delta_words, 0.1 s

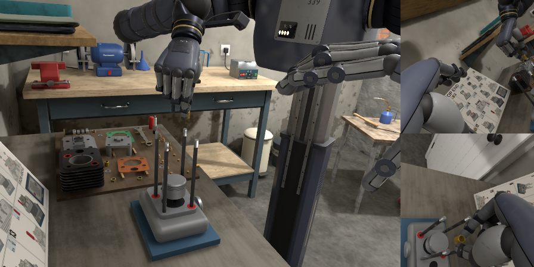R -18 176 562, 0 100 0, -16 0 -99, 1, tips 15 33 125, 17 54 125, 7 44 68, -10 42 60, -22 40 54. L 139 96 278, -51 76 39, 61 65 -47, 96, tips 15 12 123, 21 -106 124, 4 -106 125, -13 -107 122, -28 -104 102. Base. Camera 1286, 3 36 93, 100 -7 0

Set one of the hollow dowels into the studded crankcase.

R right 18 down 5 near 27 ccw 5 close 1t501506498i501494498m500500500r500500499l500500500 L right 0 B500500500
